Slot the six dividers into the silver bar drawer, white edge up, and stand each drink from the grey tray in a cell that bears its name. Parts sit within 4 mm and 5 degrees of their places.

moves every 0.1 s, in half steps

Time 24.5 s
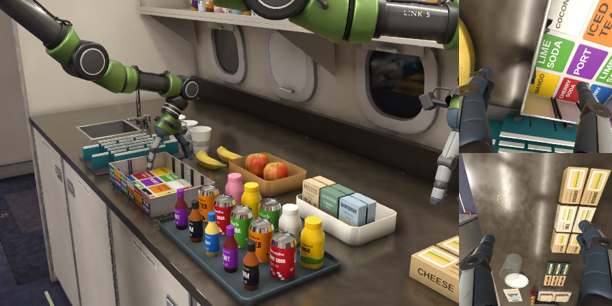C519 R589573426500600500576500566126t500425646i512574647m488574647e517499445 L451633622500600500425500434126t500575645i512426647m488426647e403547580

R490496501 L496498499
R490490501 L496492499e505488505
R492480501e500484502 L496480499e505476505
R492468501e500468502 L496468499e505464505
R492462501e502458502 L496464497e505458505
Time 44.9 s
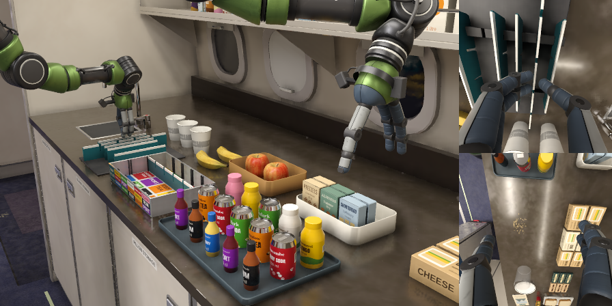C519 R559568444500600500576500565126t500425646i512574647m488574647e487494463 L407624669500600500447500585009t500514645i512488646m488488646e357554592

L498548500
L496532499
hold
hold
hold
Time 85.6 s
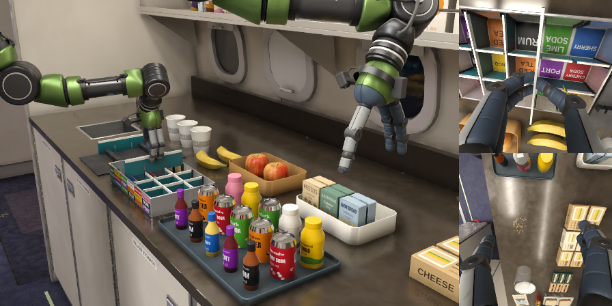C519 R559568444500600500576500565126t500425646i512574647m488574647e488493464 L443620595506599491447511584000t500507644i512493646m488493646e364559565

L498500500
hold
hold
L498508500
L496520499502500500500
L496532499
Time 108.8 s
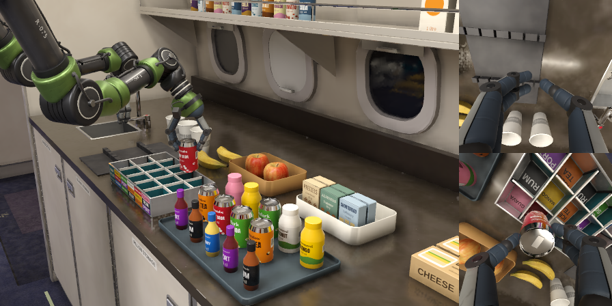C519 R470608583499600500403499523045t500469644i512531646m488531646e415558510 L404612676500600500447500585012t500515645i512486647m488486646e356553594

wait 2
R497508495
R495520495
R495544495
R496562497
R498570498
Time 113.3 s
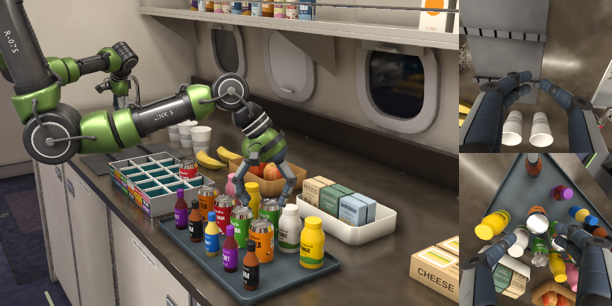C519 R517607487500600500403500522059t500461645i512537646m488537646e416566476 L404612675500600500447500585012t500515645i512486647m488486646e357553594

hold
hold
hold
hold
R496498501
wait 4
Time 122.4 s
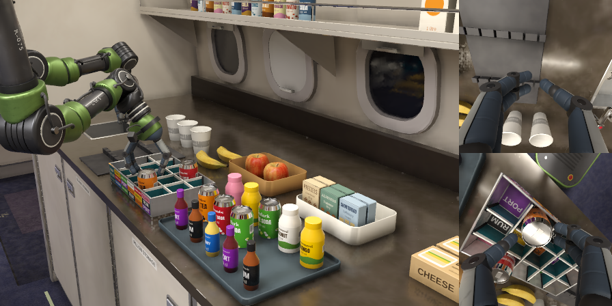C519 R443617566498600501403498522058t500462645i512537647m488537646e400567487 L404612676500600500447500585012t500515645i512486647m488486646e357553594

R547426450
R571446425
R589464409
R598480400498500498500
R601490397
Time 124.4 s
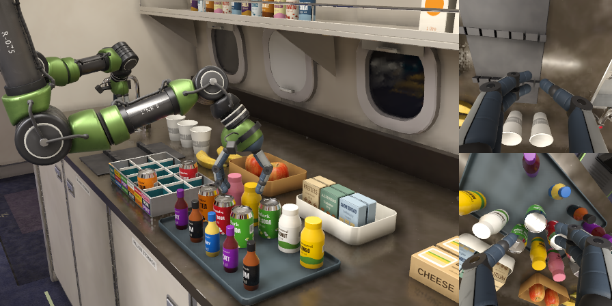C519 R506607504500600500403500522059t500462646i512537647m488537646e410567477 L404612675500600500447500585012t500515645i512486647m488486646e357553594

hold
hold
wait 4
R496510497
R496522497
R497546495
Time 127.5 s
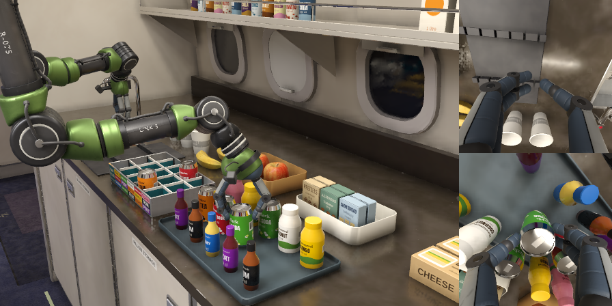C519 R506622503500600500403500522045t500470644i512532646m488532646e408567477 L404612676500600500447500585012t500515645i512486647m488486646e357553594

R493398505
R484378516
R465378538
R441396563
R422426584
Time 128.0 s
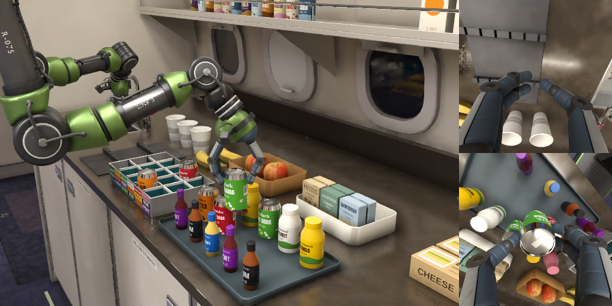C519 R503602507501600500403500522045t500470644i512532646m488532646e408567478 L404612675500600500447500585012t500515645i512486647m488486646e357553594

R408456598500500502500
R401478606
R398490609
R398496609
R398498609
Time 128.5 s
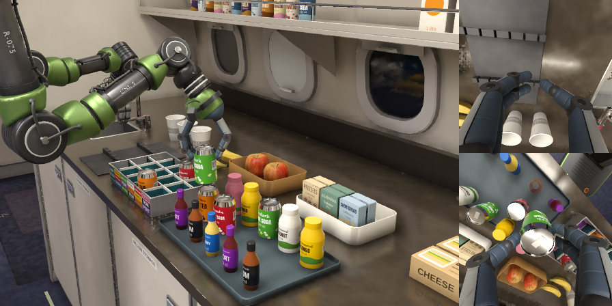C519 R483595529500600500403500522045t500470644i512532646m488532646e404568480 L404612676500600500447500585012t500515645i512486647m488486646e357553594

R398498609502500502500
R398498609
R398498609
R398498609
R398498609
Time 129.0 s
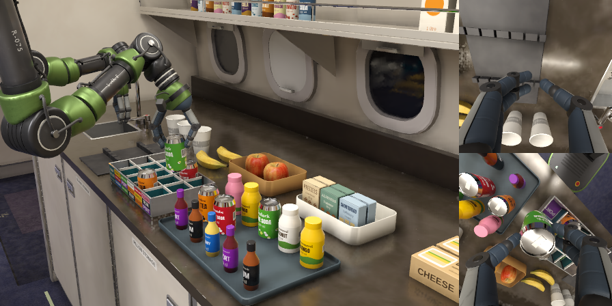C519 R463595552500600500403500522045t500470644i512532646m488532646e404567486 L404612676500600500447500585012t500515645i512486647m488486646e357553594

R398500609
R399500607502500502500
R399502607
R399502607
R399504607
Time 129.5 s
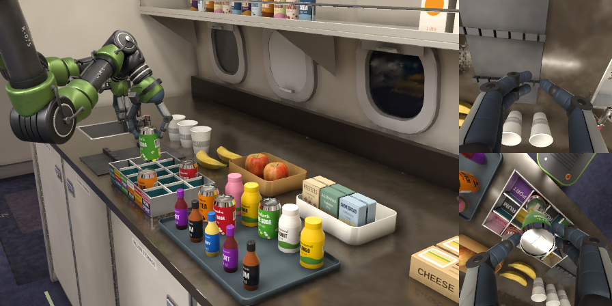C519 R445595572499600500403499522045t500470644i512532646m488532646e403564498 L404612676500600500447500585012t500515645i512486647m488486646e357553594

R406508600
R417510588502500502500
R437512566
R456514544
R475512523
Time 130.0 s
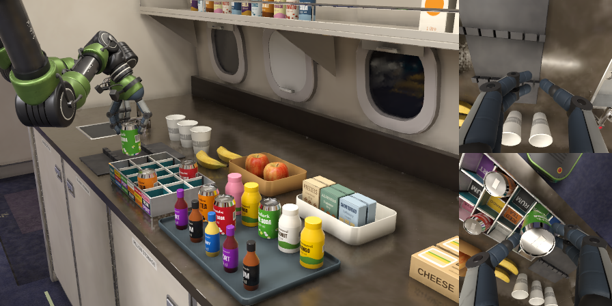C519 R428598592499600500403499522045t500470644i512532646m488532646e401560511 L403612676500600500447500585012t500515645i512486647m488486646e357553594

hold
hold
R498498498
hold
hold
hold
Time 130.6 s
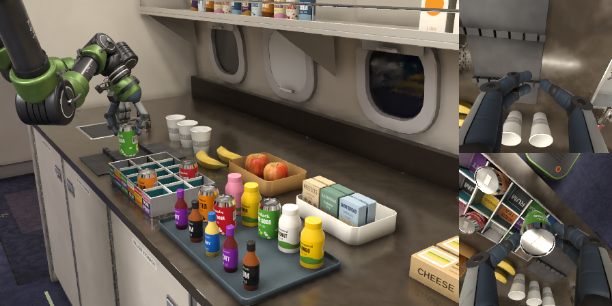C519 R426599593498600501403498522045t500470644i512532646m488532646e400559512 L403612676500600500447500585012t500515645i512486647m488486646e357553594

hold
R503498494
hold
hold
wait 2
R498506498
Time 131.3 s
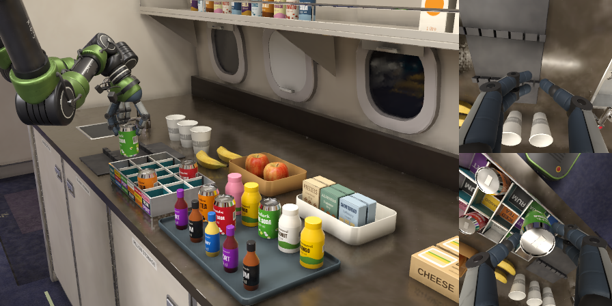C519 R427599593498600501403498522045t500470644i512532646m488532646e400559512 L403612676500600500447500585012t500515645i512486647m488486646e357553594

R499520496
R499544496
R499566496
R501586496
R500596498
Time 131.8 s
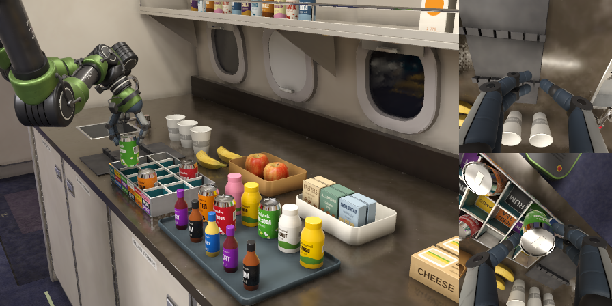C519 R426609593498600501403498522045t500470644i512532646m488532646e400560511 L403612676500600500447500585012t500515645i512486647m488486646e357553594

R500588498t500523493
R498574498
R499550496
R499532496
hold
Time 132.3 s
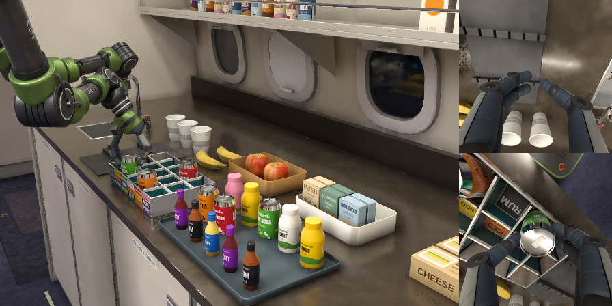C519 R426623593498600501403498523045t500470644i512532646m488532646e400560510 L403612676500600500447500585012t500515645i512486647m488486646e357553594

hold
hold
hold
R501500496t500512498i500488498m500489498
R501502496t500500501i500499500m500499500
Rt500499500i500502500m500502500
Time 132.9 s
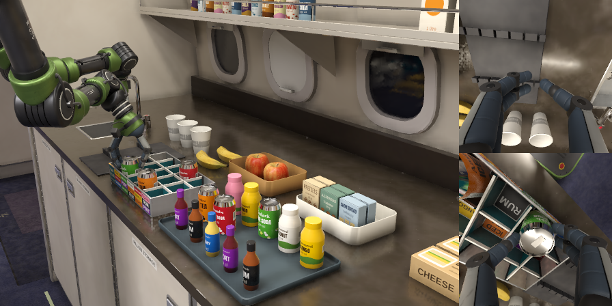C519 R426624593498600501403498522047t500468645i512533647m488532647e400560510 L403612676500600500447500585012t500515645i512486647m488486646e357553594

Rt500498499i500503500m500503500
R500486498t500497499i500504500m500504500
R501468496t500495500i500504500m500504500
R503440494t500495501i500503500
R510422487i500501500
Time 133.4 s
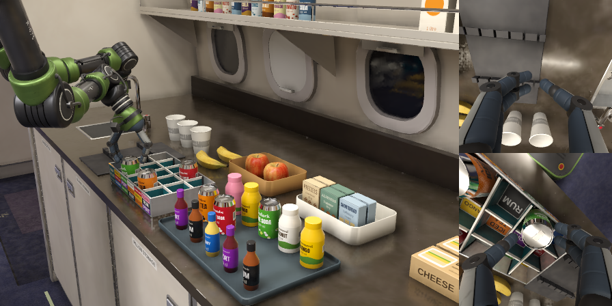C519 R427620593498600501403498522057t500464645i512537647m488537647e400560510 L403612676500600500447500585012t500515645i512486647m488486646e357553594

R531418468
R556428443
R581448420
R598468406
R605484397
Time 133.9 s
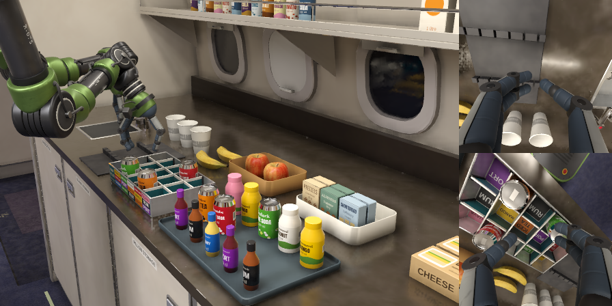C519 R440607580498600501403498522059t500462645i512537647m488538646e402563502 L403612676500600500447500585012t500515645i512486647m488486646e357553594

R607494395498500498500
R607498393
R609498396
R609498396
R607498395
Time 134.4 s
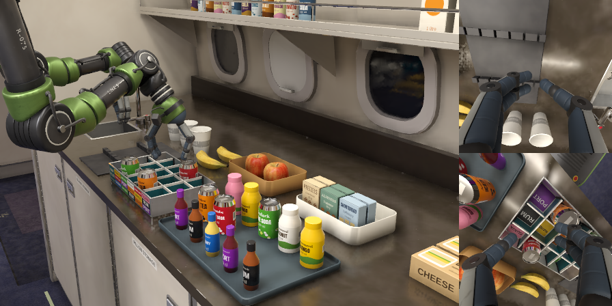C519 R462607560498600501403498522059t500462645i512537647m488538646e405566489 L403612676500600500447500585012t500515645i512486647m488486646e357553594

R607498395
R605500395499500496500
R598498404
R584500417
R563500438
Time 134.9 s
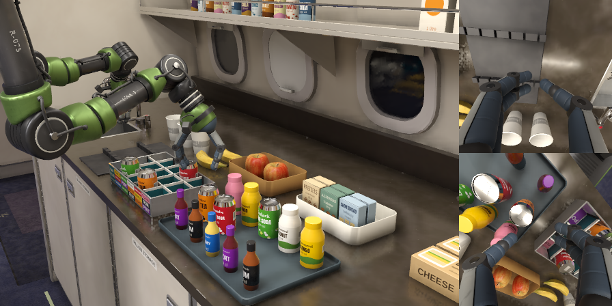C519 R482607541499600500403499522059t500462645i512537647m488538646e406567483 L404612676500600500447500585012t500515645i512486647m488486646e357553594

R544498456
R524498475
R510498487
hold
hold
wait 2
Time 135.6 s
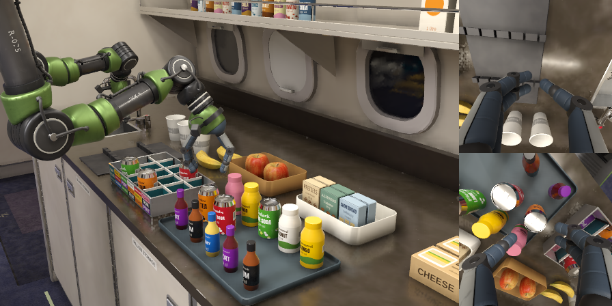C519 R486607537500600500403500522059t500462645i512537647m488538646e407567482 L404612676500600500447500585012t500515645i512486647m488486646e357553594

hold
hold
R498500500
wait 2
R499508496
R499522494
R499546492
R499564494
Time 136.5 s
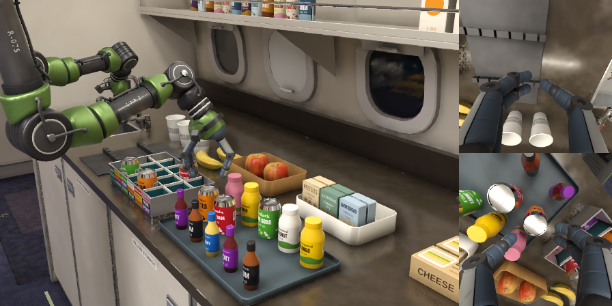C519 R486610536500600500403500522059t500462645i512537647m488538646e406567482 L404612676500600500447500585012t500515645i512486647m488486646e357553594

R499574496
R498572498
R498558498
R498540498
R498522498
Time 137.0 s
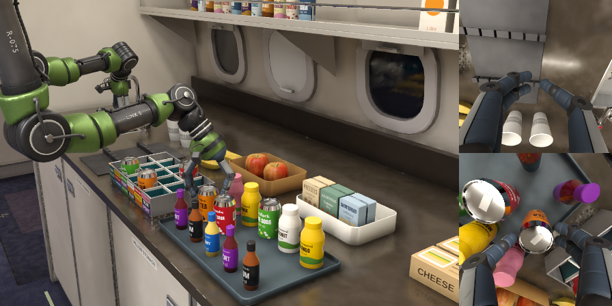C519 R486623536500600500403500522059t500462645i512537647m488538646e405567481 L404612676500600500447500585012t500515645i512486647m488486646e357553594

hold
hold
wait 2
Rt500508500i500492500m500492500
Rt500503500i500498500m500498500
Rt500512498i500491499m500491499
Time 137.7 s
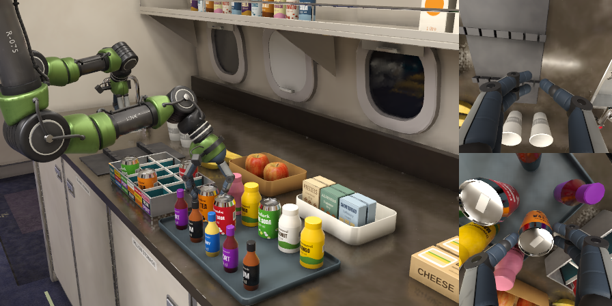C519 R486624536500600500403500522051t500466646i512534647m488534647e405567481 L404612676500600500447500585012t500515645i512486647m488486646e357553594

Rt500500499i500495500m500495500
Rt500499500i500499500
Rt500508499i500494499m500495499
Rt500520495i500488497m500490497
Rt500529491i500481495m500483495
R500492498i500480495m500482495
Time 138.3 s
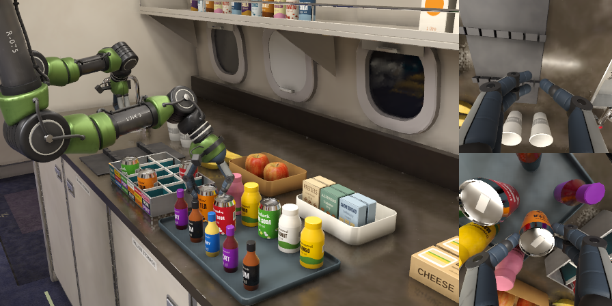C519 R486624536500600500403500522045t500469645i512532647m488531646e405567481 L404612676500600500447500585012t500515645i512486647m488486646e357553594

R500480498i500479495m500480495
R498456502i500478494
R493430507
R481410524
R466400544
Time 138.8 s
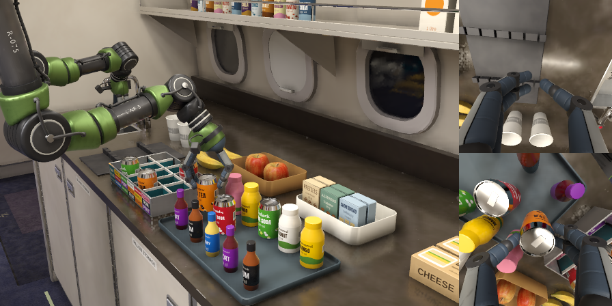C519 R485615537500600500403500522045t500470644i512532647m488531646e405567481 L404612676500600500447500585012t500515645i512486647m488486646e357553594

R446406567
R434420588500500502500
R422442600
R417460608
R414476611
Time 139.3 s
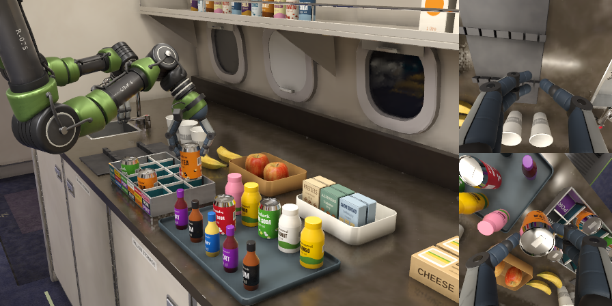C519 R473601554500600500403500522045t500470644i512532647m488531646e408566489 L404612676500600500447500585012t500515645i512486647m488486646e357553594

R414486613502500502500
R414492613
R414496611
R419496604
R429498591502500502500
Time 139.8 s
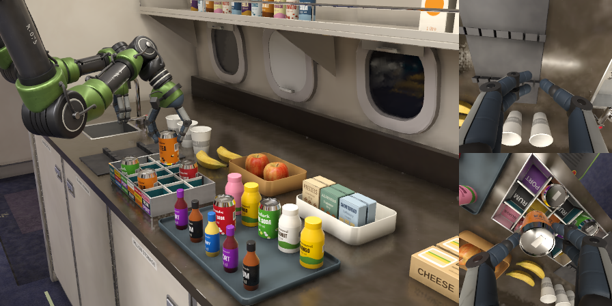C519 R456599577499600500403499523045t500470644i512532647m488531646e408562503 L404612676500600500447500585012t500515645i512486647m488486646e357553594

R444498571
R461498547
R476496527
hold
hold
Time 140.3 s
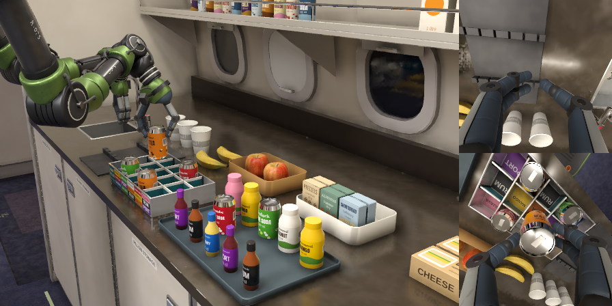C519 R448599588499600501403498523045t500470644i512532647m488531646e407560510 L403612676500600500447500585012t500515645i512486647m488486646e356553594

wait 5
R501498496
hold
hold
R500508498
R500520498
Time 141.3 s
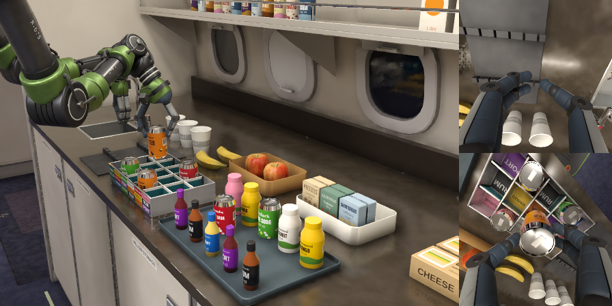C519 R448600588498600501403498522045t500470644i512532647m488531646e407560510 L403612676500600500447500585012t500515645i512486647m488486646e357553594

R500544498498500500500
R498566498
R498588498
R498598498
R499592496
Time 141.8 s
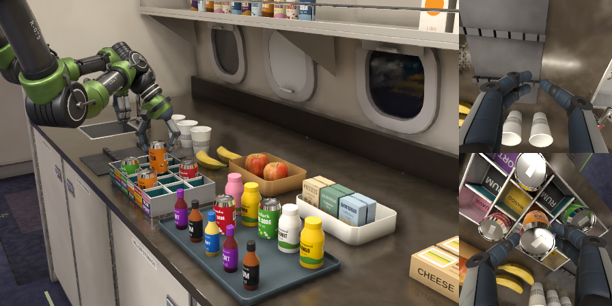C519 R448613588498600500403499523045t500470644i512532647m488531646e407560509 L403612676500600500447500585012t500515645i512486647m488486646e357553594

R499576496
R499552496
R501532496
hold
hold
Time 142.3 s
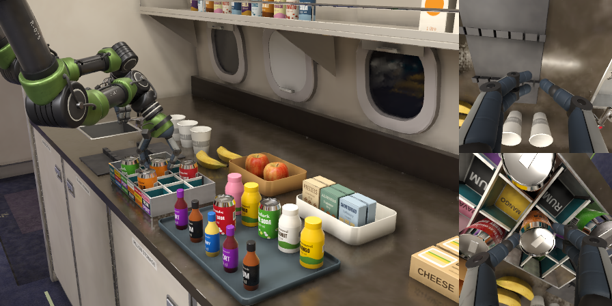C519 R448624588498600500403499523045t500470644i512532647m488531646e407560509 L403612676500600500447500585012t500515645i512486647m488486646e356553594

hold
R498500498
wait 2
Rt500513497i500489498m500490498
R500502498t500501500i500500501m500499500
Rt500499500i500501500m500501500
Rt500498500i500503500m500503500
R499490496t500497500i500503500m500504500
R499472496t500495500i500504500m500505500
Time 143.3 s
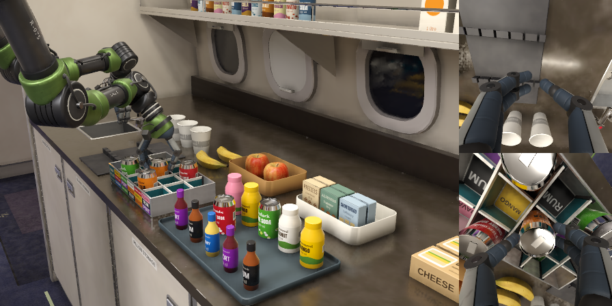C519 R448625588498600500403498523050t500467645i512535647m488534646e407560510 L403612676500600500447500585012t500515645i512486647m488486646e357553594

R501446496t500495500m500503500
R503428492
R516420474t500498501
R531424450
R551442422
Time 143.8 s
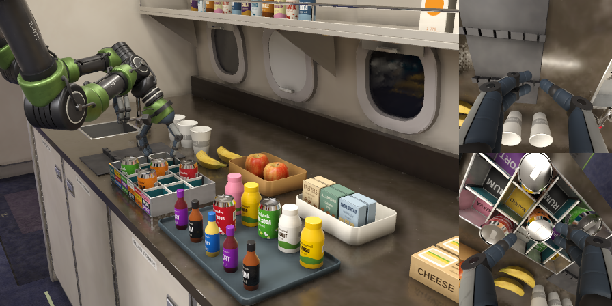C519 R450612585499600500403499522059t500462645i512538647m488537646e407561507 L403612676500600500447500585012t500515645i512486647m488486646e357553594

R568460402
R576478389
R578488385
R578494384
R578498384
